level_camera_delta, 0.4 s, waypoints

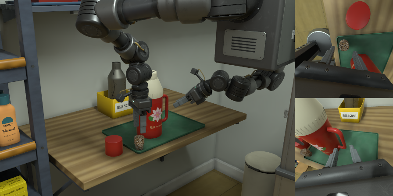R 133 459 1289, -75 58 33, 40 0 92, 36. L -29 490 1109, 0 100 0, -39 0 92, 56. Base. Camera 588, 0 32 95, 100 0 0

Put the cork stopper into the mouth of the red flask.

R500500500 L500547500501500500500 B500500500
